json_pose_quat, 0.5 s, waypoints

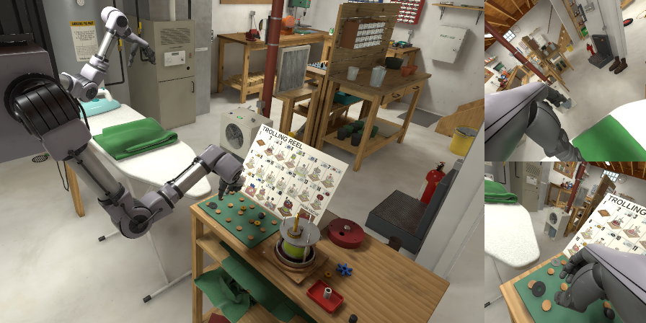R 539 -243 90, -10 23 -97, 91 42 0, 23, tips 15 28 125, 22 66 125, 5 66 125, -11 40 66, -27 38 59. L 593 424 416, 0 0 -100, -100 0 0, 96, tips 15 12 123, 26 -105 124, 5 -106 125, -16 -106 122, -40 -102 103. Base. Camera -110 -966 805, 61 60 -51, 73 -68 7
{"right": {"position": [0.539, -0.243, 0.090], "rotation": [0.105, -0.536, -0.835, -0.070], "gripper": 0.023, "thumb": [0.015, 0.028, 0.125], "index": [0.022, 0.066, 0.125], "middle": [0.005, 0.066, 0.125], "ring": [-0.011, 0.040, 0.066], "little": [-0.027, 0.038, 0.059]}, "left": {"position": [0.593, 0.424, 0.416], "rotation": [0.000, -0.707, 0.707, 0.000], "gripper": 0.096, "thumb": [0.015, 0.012, 0.123], "index": [0.026, -0.105, 0.124], "middle": [0.005, -0.106, 0.125], "ring": [-0.016, -0.106, 0.122], "little": [-0.040, -0.102, 0.103]}, "base": [0.000, 0.000, 0.000]}

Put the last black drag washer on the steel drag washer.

{"right": {"position": [0.536, -0.211, 0.059], "rotation": [0.115, -0.492, -0.860, -0.077]}, "left": {"position": [0.593, 0.424, 0.415]}}
